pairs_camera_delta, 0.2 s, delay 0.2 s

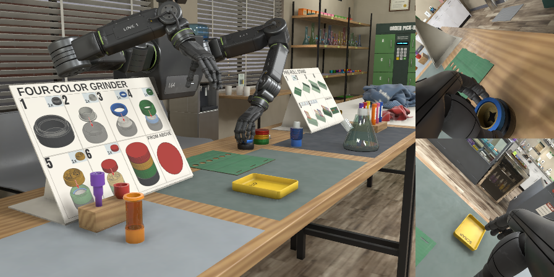R -12 -142 1168, 0 98 18, 83 10 -56, 81, tips 13 -10 103, 18 89 104, 3 89 105, -11 90 102, -24 88 86. L 134 0 1556, 0 98 18, 76 -12 64, 47, tips 11 -12 104, 19 -70 105, 3 -72 105, -11 -65 102, -23 -65 91. Base. Camera 319, 0 -98 -18

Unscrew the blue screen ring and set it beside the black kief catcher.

R: position x=+0 y=+0 z=+0 | L: position x=+1 y=-24 z=-4 rotation rx=+0.2 ry=+24.7 rz=+4.3 grip=+22 thumb thumb_x=+1 thumb_y=+13 thumb_z=+0 index index_x=-1 index_y=-11 index_z=+0 middle middle_x=+0 middle_y=-11 middle_z=+0 ring ring_x=+0 ring_y=-15 ring_z=+0 little little_x=+0 little_y=-14 little_z=-1
